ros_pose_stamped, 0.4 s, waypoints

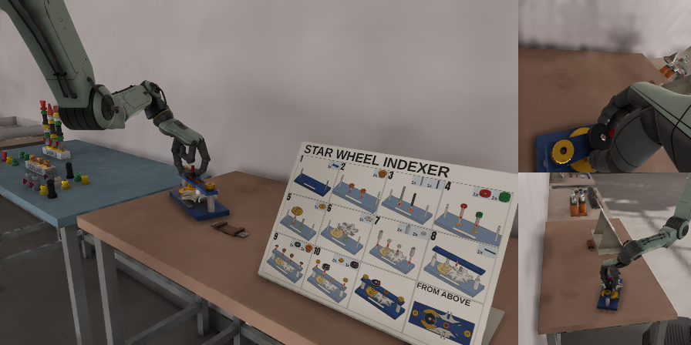R 511 365 107, 1 0 -100, 69 -72 0, 43, tips 19 25 148, 31 87 150, 8 87 150, -13 52 68. Base. Camera 80 -820 442, 48 84 -27, 87 -50 -1
pose: {position: {x: 0.5106, y: 0.3653, z: 0.1072}, orientation: {x: 0.928, y: 0.373, z: 0.005, w: 0.000}}
gripper: {position: 0.0433}
thumb: {thumb_x: 0.0189, thumb_y: 0.0246, thumb_z: 0.1484}
index: {index_x: 0.0309, index_y: 0.0869, index_z: 0.1497}
middle: {middle_x: 0.0080, middle_y: 0.0873, middle_z: 0.1500}
ring: {ring_x: -0.0133, ring_y: 0.0522, ring_z: 0.0676}
base: {forward: 0.0000, left: 0.0000, turn_left: 0.000}

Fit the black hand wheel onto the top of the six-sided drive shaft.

pose: {position: {x: 0.5099, y: 0.3641, z: 0.0946}, orientation: {x: 0.928, y: 0.373, z: 0.002, w: 0.000}}
gripper: {position: 0.0286}
thumb: {thumb_x: 0.0219, thumb_y: 0.0566, thumb_z: 0.1403}
index: {index_x: 0.0289, index_y: 0.0712, index_z: 0.1464}
middle: {middle_x: 0.0071, middle_y: 0.0702, middle_z: 0.1449}
ring: {ring_x: -0.0133, ring_y: 0.0523, ring_z: 0.0676}
base: {forward: 0.0002, left: 0.0000, turn_left: 0.000}
